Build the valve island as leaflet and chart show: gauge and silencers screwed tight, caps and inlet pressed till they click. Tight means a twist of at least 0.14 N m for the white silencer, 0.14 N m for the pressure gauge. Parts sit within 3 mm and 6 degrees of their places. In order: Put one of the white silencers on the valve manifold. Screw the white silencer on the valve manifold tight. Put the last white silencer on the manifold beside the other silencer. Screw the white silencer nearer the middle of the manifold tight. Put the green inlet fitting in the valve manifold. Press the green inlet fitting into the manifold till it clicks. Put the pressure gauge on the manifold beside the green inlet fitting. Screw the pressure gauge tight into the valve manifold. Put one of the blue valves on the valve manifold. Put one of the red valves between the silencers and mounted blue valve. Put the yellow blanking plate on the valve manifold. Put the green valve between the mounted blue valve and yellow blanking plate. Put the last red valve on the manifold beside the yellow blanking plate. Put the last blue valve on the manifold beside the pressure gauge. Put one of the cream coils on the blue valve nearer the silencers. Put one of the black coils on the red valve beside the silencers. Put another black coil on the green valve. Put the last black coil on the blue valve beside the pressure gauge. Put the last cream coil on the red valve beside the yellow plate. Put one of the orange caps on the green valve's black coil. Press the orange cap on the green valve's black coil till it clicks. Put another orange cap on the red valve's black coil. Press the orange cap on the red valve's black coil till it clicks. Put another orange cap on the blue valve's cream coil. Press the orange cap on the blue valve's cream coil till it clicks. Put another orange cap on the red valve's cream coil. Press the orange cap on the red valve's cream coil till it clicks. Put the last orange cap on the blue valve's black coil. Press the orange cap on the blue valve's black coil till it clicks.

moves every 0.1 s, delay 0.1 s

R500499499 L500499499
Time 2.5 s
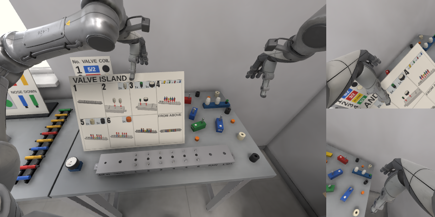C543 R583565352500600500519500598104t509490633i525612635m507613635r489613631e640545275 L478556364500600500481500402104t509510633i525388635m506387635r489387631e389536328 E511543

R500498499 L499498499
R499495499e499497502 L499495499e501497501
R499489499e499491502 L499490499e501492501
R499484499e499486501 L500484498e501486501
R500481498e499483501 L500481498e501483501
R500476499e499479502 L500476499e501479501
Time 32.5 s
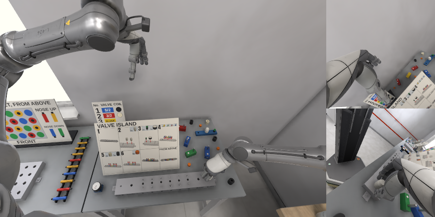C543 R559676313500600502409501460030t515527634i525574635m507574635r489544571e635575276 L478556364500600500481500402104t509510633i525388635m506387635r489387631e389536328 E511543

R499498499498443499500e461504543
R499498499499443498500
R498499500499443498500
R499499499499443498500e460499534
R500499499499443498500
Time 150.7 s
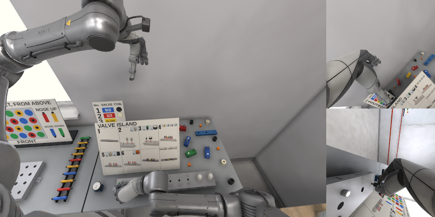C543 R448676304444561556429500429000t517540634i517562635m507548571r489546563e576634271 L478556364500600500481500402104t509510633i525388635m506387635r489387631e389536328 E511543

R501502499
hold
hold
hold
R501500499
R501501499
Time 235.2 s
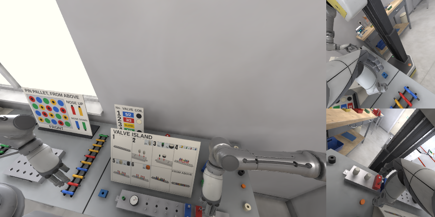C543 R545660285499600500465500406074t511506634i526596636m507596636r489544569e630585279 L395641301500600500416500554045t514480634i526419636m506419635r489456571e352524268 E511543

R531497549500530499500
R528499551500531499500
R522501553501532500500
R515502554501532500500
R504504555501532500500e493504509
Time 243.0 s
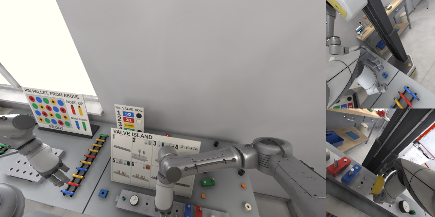C543 R503671282500600500480500402058t512513634i526588635m507588635r488547560e588602301 L395640301500600500416500554045t514480634i526419636m506419635r489456571e352523267 E511543

R501506499t502523497m499489498
Rt502523497
Rt502523497
Rt502523497
Rt502523497
R501501499499501500500t502523497
R501504499t502523497
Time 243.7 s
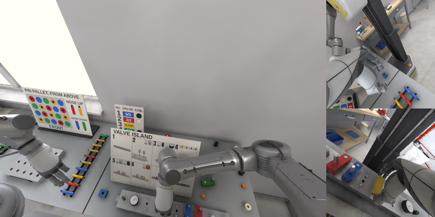C543 R503673282500600501480500402058t512513634i526588635m506588635r488547560e588604300 L395640301500600500416500554045t514480634i526419636m506419635r489456571e352523267 E511543

R501505499t501523497
R501505498t501523497
R501505498t501523496
R501505499t501523496
R501506499t501523496
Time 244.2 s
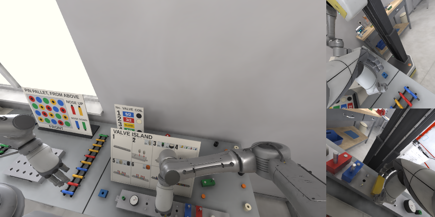C543 R503676281500600499480499402059t512513634i526588635m506588635r488547560e588605299 L395640301500600500416500554045t514480634i526419636m506419635r489456571e352523267 E511543

R501506499t501523497
R501505499t501523497
R501503499t501523497
Rt501523497
Rt501523497
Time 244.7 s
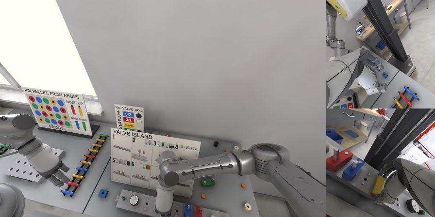C543 R503679281500600499480499402058t513514634i526588635m506588635r488547560e587606298 L395640301500600500416500554045t514480634i526419636m506419635r489456571e352523267 E511543

R501500499t501523497
Rt501523497
Rt501523497
Rt501523497
Rt500512499i500494500m500494499
Rt500499500i500499500m500499500
Ri500501500m500501500
hold
R500497499t500501500i500501500m500501500
R500493499t500499500i500501500m500501500
R502486500500501500500t499495500i500505500m500505500
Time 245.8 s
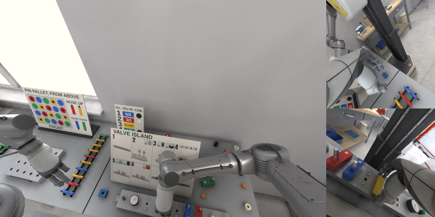C543 R503679281500600500480500402062t512511634i526590635m506590635r488547560e587606298 L395640301500600500416500554045t514480634i526419636m506419635r489456571e352523267 E511543

R507478501500502500500t499493500i500507500m500506500r500498505
R515472504500505500500t499495500i500505500r500499505
R525468509500511501500t500498500m500502500r500499506
R535468514500517500500t500501500r501499506
R542469517500522500500
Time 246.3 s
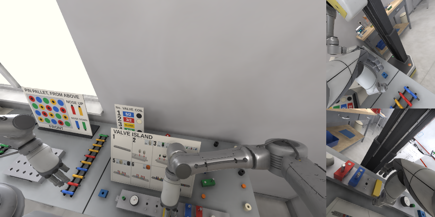C543 R510666284499600500469500405075t511505634i526596635m506596636r489545566e597600299 L395640301500600500416500554045t514480634i526419636m506419635r489456571e352523267 E511543

R546473520500525500500r501498504
R548477522499527500500r500499502
R549483525499529500500
R550487526500530500500
R550492526500530500500e542475461
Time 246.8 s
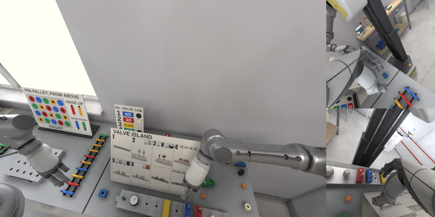C543 R533654296499600500429499429074t511506634i526596635m506596636r489543571e624587285 L395640301500600500416500554045t514480634i526419636m506419635r489456571e352523267 E511543

R548499525500529500500
R543510522500528499500
R534520517500526499500
R524528512501524500500
R514531507501521500500
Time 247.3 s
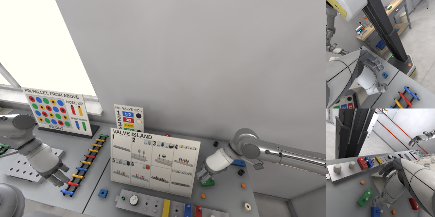C543 R554658307500600499404500471074t511506634i526596635m506596636r489543571e640580266 L394640301500600500416500554045t514480634i526419636m506419635r489456571e351524268 E511543

R506528502501515500500
R502520499501508500500
R500511498501504500500
R500505499
hold
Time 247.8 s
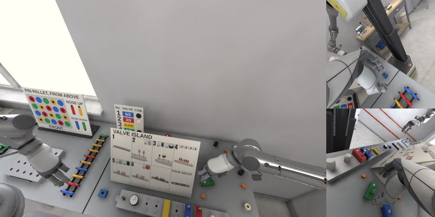C543 R556668309500600500400500491074t511506634i526596635m506596636r489543571e641586259 L394640301500600500416500554045t514480634i526419636m506419635r489456571e352524268 E511543

hold
hold
R500505498
R500511499
R501517499500499500500
R501520499
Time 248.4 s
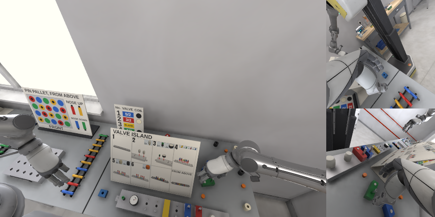C543 R556672309500600500400500490074t511506634i526596635m506596636r489543571e640588259 L394640301500600500416500554045t514480634i526419636m506419635r489456571e352524268 E511543

R501522499
R500520499
R500516499
R500511499
R501505499
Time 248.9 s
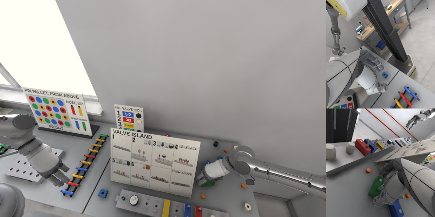C543 R556682309500600500401500489074t511506634i526596635m506596636r489543571e637593259 L394640301500600500416500554045t514480634i526419636m506419635r489456571e352524268 E511543

hold
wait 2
Rt500503500i500496500m500497500
Rt501504500i500495500m500495500
Ri500495500
Rt501504500i500495500m500495500
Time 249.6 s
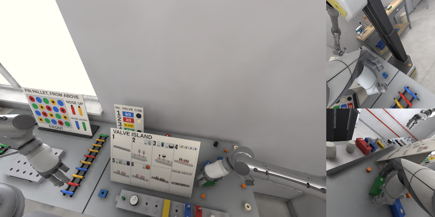C543 R557683309500600500401500490069t512508634i526593635m506594636r489543571e637594259 L394640301500600500416500554045t514480634i526419636m506419635r489456571e352524268 E511543

Rt501504500i500495500m500495500
Rt501504500i500495500m500495500
Rt500499500i499500500m501500500
Rt500508500i499497500m500497499r500500499
Rt501517498i499493499m500493498r500500497
R500499499t502524497i499489499m500490498
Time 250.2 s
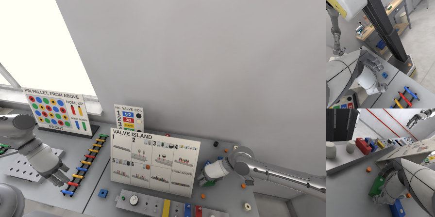C543 R557683309500600500401500490061t512511634i525589635m507589635r489543570e637594259 L394640301500600500416500554045t514480634i526419636m506419635r489456571e352524268 E511543

R500495499t501522497m500490498r500500497
R500490499501498500500t501523497i499487499m500488498r500500497
R501482499501489500500t501522497r500500497
R500474498500477500500t501523497r500500497
R499469498500469500500t501523497i499488499r500501497
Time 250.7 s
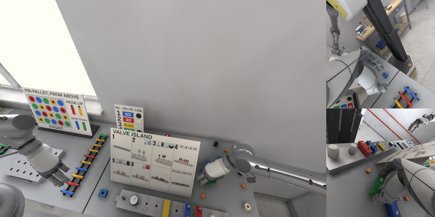C543 R557678309500600501402500480059t512513634i525587635m507588635r489544565e637592260 L394640301500600500416500554045t514480634i526419636m506419635r489456571e352524268 E511543

R497468498499465500500t501523497r500501497
R496467496499463499500t501523497r500501497
R494466494499463499500t501523497r500501498e485481536
R492466492499463500500t501523497m499489498e483481536
R489467490499463500500t501523497r500502499
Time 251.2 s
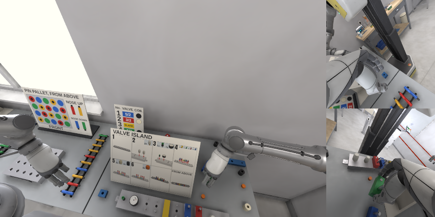C543 R555662307500600501432501427058t512513634i526587635m507588635r489545561e634582275 L394640301500600500416500554045t514480634i526419636m506419635r489456571e352524267 E511543

R484469486499463499500t501523497
R478472482499466499500t501523497i500489499
R470479476499476499500t501523497
R463487470499488500500t501523497
R459497467t501523497
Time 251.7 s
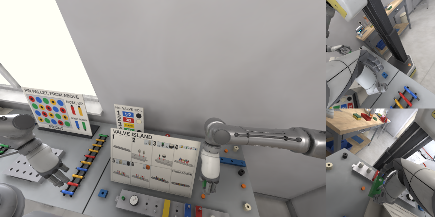C543 R543648299500600501479501402058t512513634i526587636m507588635r489547560e624577291 L395640301500600500416500554045t514480634i526419636m506419635r489456571e352523267 E511543

R457505468500499500500t501523497
R457514469t501523497
R459521471t501523497
R464528475t501523497
R469532480t501523497
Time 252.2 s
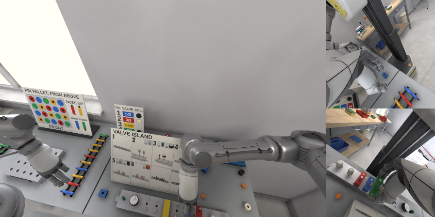C543 R522655284501600501481501402058t512513634i526587636m507588635r489547560e609589298 L395640301500600500416500554045t514480634i526419636m506419635r489456571e352523267 E511543

R480532485t501523497
R489529491t501523497
R497522496t501523497
R500513498t501523497
R501506499t501523497
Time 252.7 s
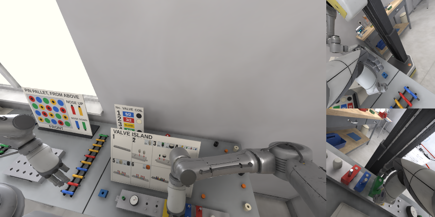C543 R514669279500600500481500402058t512513634i526587636m507588635r489547560e599601297 L395640301500600500416500554045t514480634i526419636m506419635r489456571e352523267 E511543

Rt501523497
Rt501523497
Rt501523497
R501499499500501500500t501523497
R501499498499503499500t501523497
R500500498498505497500t501523497
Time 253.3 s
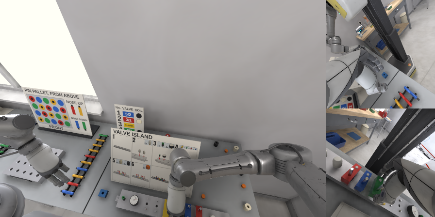C543 R514670279500600500480500402058t512513634i526587636m507588635r489547560e599602296 L395640301500600500416500554045t514480634i526419636m506419635r489456571e352523267 E511543

R500501498498504497500t501523497
R500503499t501523497
R501505499t501523497
R501506499t501523497
R501506498t501523497
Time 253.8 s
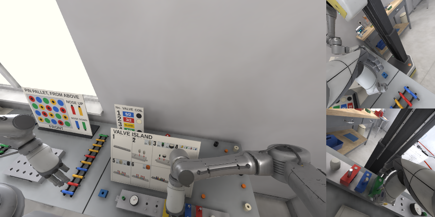C543 R514672279503600498475499403058t512513634i526587636m507588635r489547560e598603296 L395640301500600500416500554045t514480634i526419636m506419635r489456571e352523267 E511543

R501506498t501523497
R500505499t501523497
R500503499t501523497
Rt501523497
R501500499t501523497
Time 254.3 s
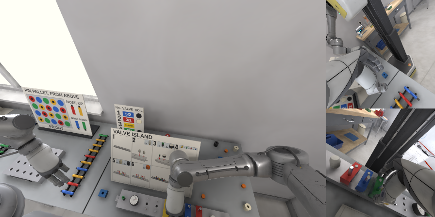C543 R514675279503600498475499403058t512513634i526587636m507588635r489547560e598604295 L395640301500600500416500554045t514480634i526419636m506419635r489456571e352523267 E511543

Rt501523497
Rt501523497
Rt501518498i499492499m500491499
Rt500506500i500497500m500497500
Rt500499500i500501500m500501500
hold
R501499499t500499500i500501500m500501500
R500495499i500501500m500501500
R500490499t500497500i500503500m500503500
R501480500500501500500t499496500i500504500m500504500
R501471502500503500500t500498500m500503500r500498504
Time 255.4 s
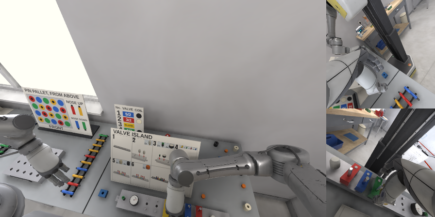C543 R513672279503600498475499403065t512509634i526590636m507591636r489547560e598604295 L395640301500600500416500554045t514480634i526419636m506419635r489456571e352523267 E511543

R501461507500507500500r500499506
R502454513500510500500r500499506
R502451520500514501500t500501500i499500500r500499506
R502452526500516501500r500498505
R502454531500518500500
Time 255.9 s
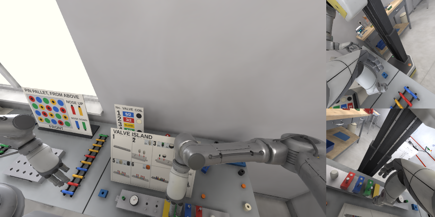C543 R514653285502600498462499407069t512508634i526593636m507593636r489545567e604593299 L395640301500600500416500554045t514480634i526419636m506419635r489456571e352523267 E511543

R502456534500519500500
R502458537500521500500r500500501
R502460540500522501500e512472503
R502462542500523501500
R502465544501524500500
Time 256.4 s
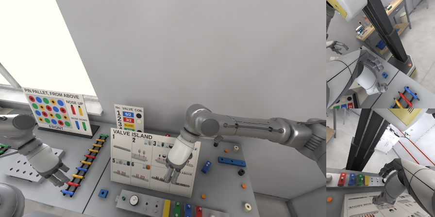C543 R514629305501600498430499428068t512508634i525593636m507593636r489543571e611579300 L395640301500600500416500554045t514480634i526419636m506419635r489456571e352524267 E511543

R501470547501524500500
R499474548501524500500
R496480551501524501500
R494486553501524501500
R492495554501523500500
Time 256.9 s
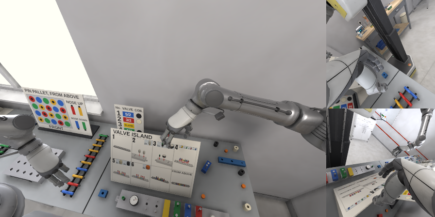C543 R514616330500600498407499464068t512508634i525593636m507593636r489544571e613570302 L395640301500600500416500554045t514480634i526419636m506419635r489456571e352523267 E511543

R491502553502522500500e483497512
R489510552502521500500
R489517550502520500500
R490527545502519500500
R492535540502518500500
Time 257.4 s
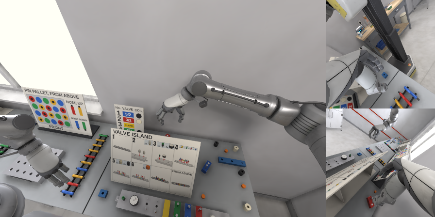C543 R508620357500600498400500501068t512508634i525593636m507593636r489544571e605570308 L395640301500600500416500554045t514480634i526419636m506419635r489456571e352523267 E511543

R493542533502515500500
R494548527502513500500
R496552520502509500500
R497554514
R498554509502501500500e478525498
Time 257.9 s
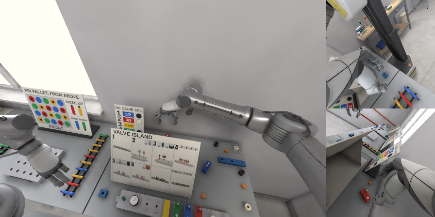C543 R506643373500600498403500523068t512508634i525593636m507593636r489544571e594582309 L395640301500600500416500554045t514480634i526419636m506419635r489456571e352523267 E511543

R499553505
R500546502
R500537499
R500525498
R500515498
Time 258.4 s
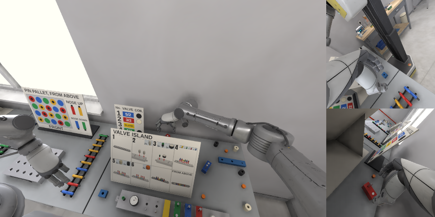C543 R505666376500600499403500523068t512508634i525593636m507593636r489544571e585593307 L395640301500600500416500554045t514480634i526419636m506419635r489456571e352523267 E511543

R501507498
R501502498
hold
hold
R501500499501501500500t500503500i500497500m500496500
R500501499t501506500i500494500m500493500
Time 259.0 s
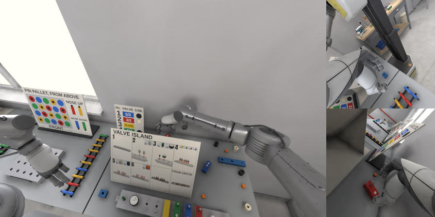C543 R505669376500600500403500523068t512508634i525593636m507593636r489544571e583595307 L395640301500600500416500554045t514480634i526419636m506419635r489456571e352523267 E511543

R500504499t501509500i500496500m500495500
R500506498t501504500i500495500m500495500
R501509498t501503500i500495500m500495500
R501511498i500499500m500499500
R500514499t500508499i500497500m500496499r500500499
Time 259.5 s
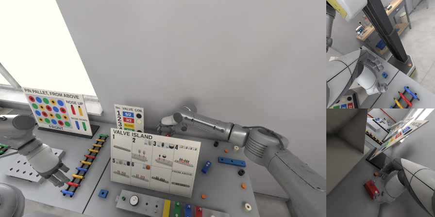C543 R505672376500600500403500524054t513516634i525586636m507586636r489544571e582597306 L395640301500600500416500554045t514480634i526419636m506419635r489456571e352523267 E511543

R500517499t500501500m500499500r500500501
R501519499t500504499i500496499m500496499r500500499
R501519498t500498500i500499500m500500501r500500501
R501513498m500501500
Rm500501500
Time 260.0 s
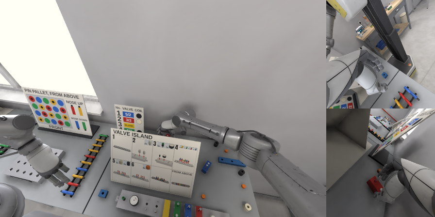C543 R505680376500600500403500524046t514520634i525582635m507582635r489544571e578601305 L395640301500600500416500554045t514480634i526419636m506419635r489456571e352523267 E511543

R500500499
hold
hold
hold
hold
hold
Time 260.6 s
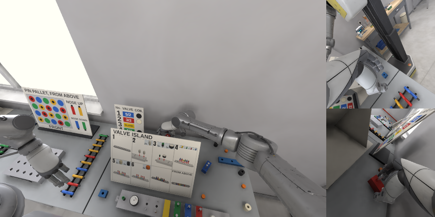C543 R505683376500600500403500524048t513518634i525583636m507583635r489544572e577602305 L395640301500600500416500554045t514480634i526419636m506419635r489456571e352523267 E511543

R502498498
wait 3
Rt500502500i500498500m500499500
Rt501505500i500495500m500495500
Ri500495500
Ri500495500m500495500
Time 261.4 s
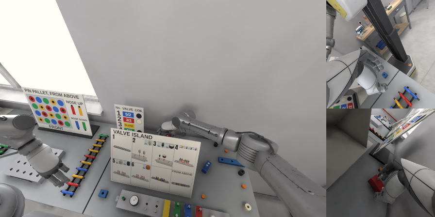C543 R505683376500600500403500524045t514520634i525581636m507582635r489544572e577602304 L395640301500600500416500554045t514480634i526419636m506419635r489456571e352523267 E511543

Rt501503500i500494500m500495500
Rt500503500i500494500m500495500
Ri500494499m500495500
Rt500503500i500494499m500495500
Rt501503500i500499500m500495500
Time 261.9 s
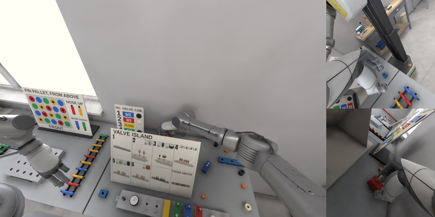C543 R505683376500600500403500524032t514525634i525573636m507573635r489544572e577602304 L395640301500600500416500554045t514480634i526419636m506419635r489456571e352523267 E511543

Rt500499500i500501500m500495500
Rm500495500
Rm500495500
Rm500495500
Rm500495500
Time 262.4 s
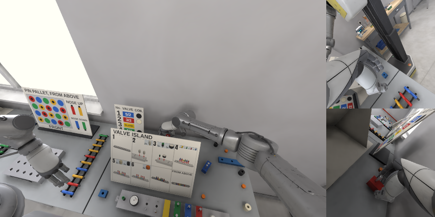C543 R505683376500600500403500524028t514524634i525572635m507566635r489544572e577602304 L395640301500600500416500554045t514480634i526419636m506419635r489456571e352523267 E511543

Rt500505500i500499500m500499499r500500499
R501498498t501514498i499495499m500496498r500500497
R501494498t502522495i499491498m499493496
R502489498t502520495i499491498m499490495r500500497
R505481496500498499500t501520494i499490497m499487494r500500497e510488505
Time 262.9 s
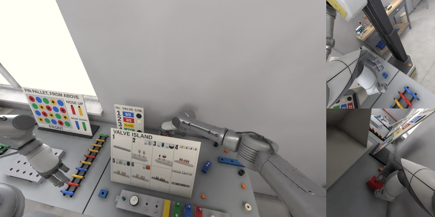C543 R505682376500600500403500524023t515528634i525570635m507565636r489544569e578602304 L395640301500600500416500554045t514480634i526419636m506419635r489456571e352523267 E511543

R512474493500495499500t501520494r500500497
R522470486500492500500t501520494r500500497
R533472478500490501500t501520495i499491498r500500497
R541475473500488501500t501520495r500501497
R545478471499486500500t501520494r500501497
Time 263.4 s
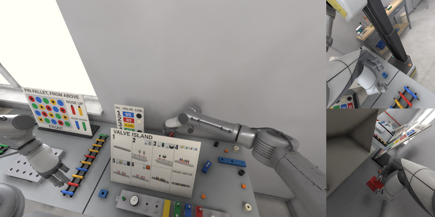C543 R513670371500600501401500514022t515528634i525569635m507564635r489544565e592596303 L395640301500600500416500554045t514480634i526419636m506419635r489456571e352523267 E511543

R547481470499485500500t501521494r500501497
R547483469499485500500t501521494r500501498e537485485
R546486468498484500500t501521494r500501498e535484484
R546488466498483500500t501521494m499488495r500502499
R545490464499483500500t501521494
